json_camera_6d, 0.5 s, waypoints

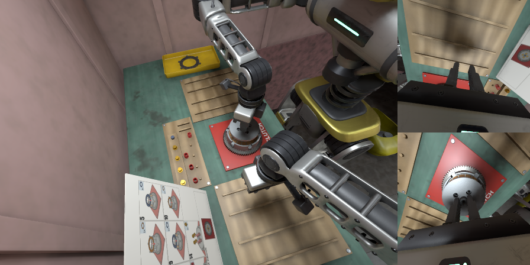R 152 -24 604, 10 54 84, 48 -76 43, 17. L 168 146 494, 10 54 84, -96 27 -7, 23. Base. Camera 599, -9 -54 -84
{"right": {"position": [0.152, -0.024, 0.604], "rotation": [-0.871, -0.360, 0.334, 0.480, -0.764, 0.430], "gripper": 0.017}, "left": {"position": [0.168, 0.146, 0.494], "rotation": [0.263, 0.798, -0.542, -0.960, 0.272, -0.065], "gripper": 0.023}, "base": [0.000, 0.000, 0.000]}

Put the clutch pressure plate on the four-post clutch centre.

{"right": {"position": [0.153, -0.021, 0.609], "rotation": [-0.871, -0.360, 0.334, 0.480, -0.764, 0.431], "gripper": 0.009}, "left": {"position": [0.167, 0.146, 0.492], "rotation": [0.263, 0.798, -0.542, -0.960, 0.272, -0.065], "gripper": 0.023}, "base": [0.000, 0.000, 0.000]}
